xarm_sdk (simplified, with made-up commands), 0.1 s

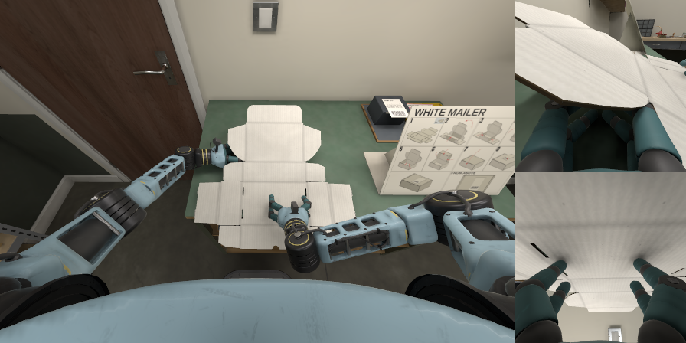R 362 -99 884, 77 -1 -64, 2 100 1, 90, tips 17 -54 131, 19 53 131, -19 53 131, -19 -53 131. L 565 45 882, 23 -95 -20, -97 -24 -1, 5, tips 18 11 131, 19 -11 131, -19 -11 131, -19 11 131. Base. Head 0 58. Camera 120 1 1470, 53 0 -85, 0 -100 0
right.set_servo_cartesian([361.9, -99.3, 883.8, 178.7, 49.9, 177.8])
right.set_gripper_position(688)
right.move_thumb(16.7, -53.7, 130.6)
right.move_index(18.6, 52.9, 130.5)
right.move_middle(-18.6, 52.9, 131.5)
right.move_ring(-18.6, -52.7, 130.9)
left.set_servo_cartesian([564.6, 44.6, 882.0, -177.0, -78.2, -79.3])
left.set_gripper_position(41)
left.move_thumb(18.3, 10.7, 131.4)
left.move_index(18.6, -10.9, 131.4)
left.move_middle(-18.6, -10.7, 131.2)
left.move_ring(-18.6, 10.5, 130.9)
base.move(0.0, 0.0, 0.0)
head.move(0.0, 58.1)

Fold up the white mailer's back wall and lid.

right.set_servo_cartesian([367.3, -101.0, 869.4, 180.0, 30.4, 179.2])
right.set_gripper_position(686)
right.move_thumb(20.2, -52.0, 130.8)
right.move_index(18.6, 54.5, 131.7)
right.move_middle(-18.6, 53.2, 131.4)
right.move_ring(-18.6, -52.9, 131.2)
left.set_servo_cartesian([566.1, 44.1, 882.5, -179.6, -77.9, -76.8])
left.set_gripper_position(36)
left.move_thumb(18.0, 10.1, 131.1)
left.move_index(18.6, -11.5, 131.8)
left.move_middle(-18.6, -11.0, 131.5)
left.move_ring(-18.6, 10.9, 131.4)
base.move(-0.1, 0.1, 0.0)
head.move(0.1, 58.0)
